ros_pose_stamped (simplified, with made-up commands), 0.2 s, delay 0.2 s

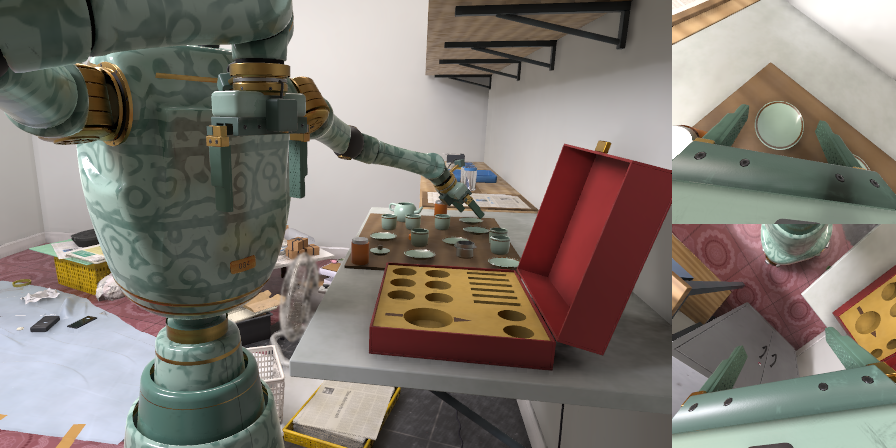R 383 -156 260, 0 0 -100, 0 100 0, 110. L 203 896 49, 37 60 -71, 85 -52 1, 94. Base. Camera 823 -562 362, -61 76 -23, 78 63 1
right_pose: {position: {x: 0.3832, y: -0.1561, z: 0.2601}, orientation: {x: 0.000, y: 1.000, z: -0.001, w: 0.000}}
right_gripper: {position: 0.1100}
left_pose: {position: {x: 0.2031, y: 0.8960, z: 0.0488}, orientation: {x: -0.805, y: -0.453, z: -0.336, w: 0.185}}
left_gripper: {position: 0.0940}
base: {forward: 0.0000, left: 0.0000, turn_left: 0.000}

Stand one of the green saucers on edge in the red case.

right_pose: {position: {x: 0.3835, y: -0.1558, z: 0.2600}, orientation: {x: 0.000, y: 1.000, z: -0.001, w: 0.000}}
left_pose: {position: {x: 0.2030, y: 0.8989, z: 0.0246}, orientation: {x: -0.805, y: -0.453, z: -0.337, w: 0.185}}
base: {forward: 0.0001, left: -0.0001, turn_left: 0.000}
